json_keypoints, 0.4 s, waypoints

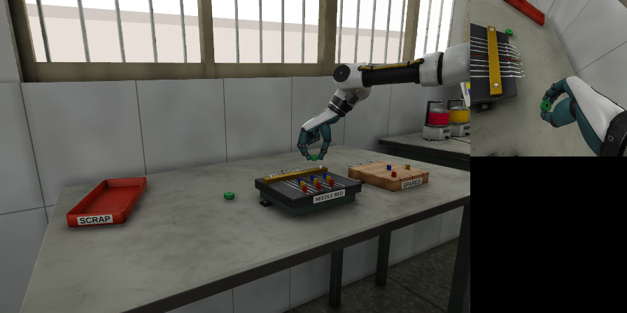R 450 -549 64, 0 1 -100, 97 23 0, 18, tips 15 30 125, 24 63 125, 6 63 125, -10 43 56, -22 42 51. Base. Camera 247 289 267, 48 -85 -23, -87 -48 -4
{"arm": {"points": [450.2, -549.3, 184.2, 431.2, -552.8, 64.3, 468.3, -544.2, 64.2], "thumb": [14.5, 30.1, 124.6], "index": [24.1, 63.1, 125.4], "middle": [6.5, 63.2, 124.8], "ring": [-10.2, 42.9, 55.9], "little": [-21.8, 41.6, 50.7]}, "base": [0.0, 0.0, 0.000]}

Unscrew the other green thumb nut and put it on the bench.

{"arm": {"points": [452.7, -552.5, 138.2, 441.3, -554.5, 18.2, 463.6, -550.5, 18.2], "thumb": [17.0, 48.4, 119.3], "index": [22.2, 53.1, 122.4], "middle": [6.2, 56.1, 121.8], "ring": [-10.5, 42.3, 55.7], "little": [-21.4, 41.6, 50.6]}, "base": [0.1, 0.1, 0.000]}
